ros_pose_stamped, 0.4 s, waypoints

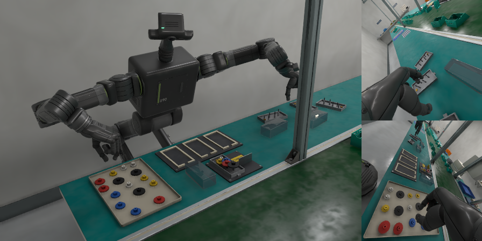R 502 -438 122, 1 0 -100, 37 93 0, 4, tips 15 33 123, 16 60 125, 6 44 74, -10 40 65, -22 39 59. L 466 451 79, 0 -1 -100, -19 -98 1, 67, tips 15 -8 125, 24 -93 127, 6 -86 125, -10 -40 66, -21 -39 59. Base. Camera 1397 -702 661, -78 46 -43, 53 84 -7
right_pose: {position: {x: 0.5025, y: -0.4378, z: 0.1220}, orientation: {x: 0.188, y: 0.982, z: 0.000, w: 0.003}}
right_gripper: {position: 0.0037}
right_thumb: {thumb_x: 0.0151, thumb_y: 0.0332, thumb_z: 0.1231}
right_index: {index_x: 0.0160, index_y: 0.0602, index_z: 0.1247}
right_middle: {middle_x: 0.0061, middle_y: 0.0437, middle_z: 0.0740}
right_ring: {ring_x: -0.0098, ring_y: 0.0399, ring_z: 0.0653}
right_little: {little_x: -0.0216, little_y: 0.0393, little_z: 0.0587}
left_pose: {position: {x: 0.4658, y: 0.4515, z: 0.0795}, orientation: {x: 0.995, y: -0.095, z: 0.000, w: 0.004}}
left_gripper: {position: 0.0666}
left_thumb: {thumb_x: 0.0151, thumb_y: -0.0080, thumb_z: 0.1246}
left_index: {index_x: 0.0236, index_y: -0.0935, index_z: 0.1266}
left_middle: {middle_x: 0.0060, middle_y: -0.0856, middle_z: 0.1251}
left_ring: {ring_x: -0.0097, ring_y: -0.0400, ring_z: 0.0656}
left_little: {little_x: -0.0212, little_y: -0.0388, little_z: 0.0591}
base: {forward: 0.0000, left: 0.0000, turn_left: 0.000}

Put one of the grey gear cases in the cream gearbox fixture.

right_pose: {position: {x: 0.5023, y: -0.4374, z: 0.1222}, orientation: {x: 0.188, y: 0.982, z: 0.000, w: 0.003}}
right_gripper: {position: 0.0099}
right_thumb: {thumb_x: 0.0149, thumb_y: 0.0296, thumb_z: 0.1238}
right_index: {index_x: 0.0153, index_y: 0.0636, index_z: 0.1253}
right_middle: {middle_x: 0.0061, middle_y: 0.0437, middle_z: 0.0745}
right_ring: {ring_x: -0.0098, ring_y: 0.0400, ring_z: 0.0659}
right_little: {little_x: -0.0215, little_y: 0.0394, little_z: 0.0591}
left_pose: {position: {x: 0.4610, y: 0.5176, z: 0.0690}, orientation: {x: 0.999, y: -0.035, z: 0.000, w: -0.003}}
left_gripper: {position: 0.0652}
left_thumb: {thumb_x: 0.0151, thumb_y: -0.0087, thumb_z: 0.1245}
left_index: {index_x: 0.0236, index_y: -0.0898, index_z: 0.1252}
left_middle: {middle_x: 0.0065, middle_y: -0.0862, middle_z: 0.1254}
left_ring: {ring_x: -0.0097, ring_y: -0.0406, ring_z: 0.0656}
left_little: {little_x: -0.0212, little_y: -0.0393, little_z: 0.0591}
